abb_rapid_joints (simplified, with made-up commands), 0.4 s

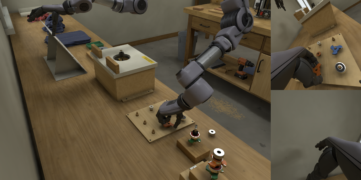R joints 19 -10 93 138 46 -136, 680 -174 1189, 58 -12 -80, 66 -50 56, 96, tips 15 -12 123, 26 105 124, 5 106 125, -16 106 122, -40 102 103. L joints -3 27 71 68 -63 -87, 348 384 870, 0 0 -100, -47 88 0, 33, tips 15 -22 124, 23 -70 125, 5 -69 125, -11 -40 63, -27 -38 57. Torso joints 716. Base. Camera 795 921 1463, -40 -75 -53, -87 49 -3
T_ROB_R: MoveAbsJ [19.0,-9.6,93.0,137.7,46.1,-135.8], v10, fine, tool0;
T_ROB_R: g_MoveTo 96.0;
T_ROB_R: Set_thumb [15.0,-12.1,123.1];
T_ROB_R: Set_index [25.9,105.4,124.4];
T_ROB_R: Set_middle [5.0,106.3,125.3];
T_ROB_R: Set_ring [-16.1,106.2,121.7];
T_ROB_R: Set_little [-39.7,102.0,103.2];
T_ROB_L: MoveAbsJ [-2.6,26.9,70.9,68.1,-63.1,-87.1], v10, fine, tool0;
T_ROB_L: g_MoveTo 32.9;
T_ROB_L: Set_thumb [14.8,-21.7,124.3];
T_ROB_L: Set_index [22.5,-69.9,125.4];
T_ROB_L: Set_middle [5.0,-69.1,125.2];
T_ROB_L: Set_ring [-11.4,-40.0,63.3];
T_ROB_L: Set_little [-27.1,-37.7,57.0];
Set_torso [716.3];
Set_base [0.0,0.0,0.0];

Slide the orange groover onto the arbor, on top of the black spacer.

T_ROB_R: MoveAbsJ [18.9,-9.6,93.1,137.7,46.1,-135.8], v10, fine, tool0;
T_ROB_L: MoveAbsJ [-5.2,28.3,76.2,68.1,-62.1,-81.9], v60, fine, tool0;
T_ROB_L: g_MoveTo 17.9;
T_ROB_L: Set_thumb [15.8,-32.8,122.3];
T_ROB_L: Set_index [21.5,-61.3,123.5];
T_ROB_L: Set_middle [5.0,-62.2,123.1];
T_ROB_L: Set_ring [-11.4,-40.5,59.1];
T_ROB_L: Set_little [-27.1,-37.7,54.1];
Set_base [0.0,-0.1,0.0];
